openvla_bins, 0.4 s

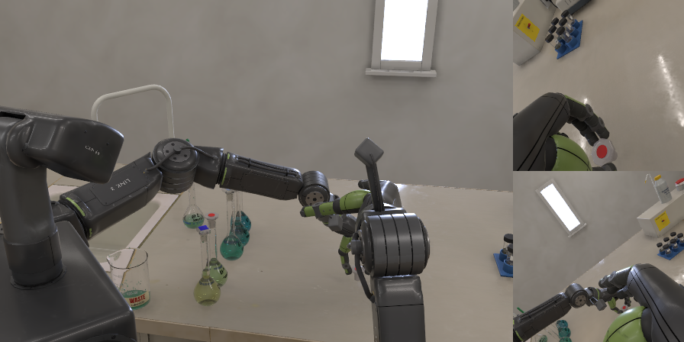R 122 42 819, -55 2 83, 80 -27 54, 96, tips 15 -12 123, 21 106 124, 4 106 125, -13 107 122, -28 104 102. L 228 217 1237, 1 92 39, -99 8 -14, 26, tips 15 -26 124, 24 -67 125, 7 -67 125, -10 -41 59, -21 -40 54. Camera 1641, -1 -92 -39

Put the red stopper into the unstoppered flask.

128 128 128 128 128 128 255 128 128 128 128 128 128 128 128 128 128 128 128 128 128 128 93 71 143 128 122 125 30 128 128 128 128 128 128 128 128 128 128 128 128 128 128 128
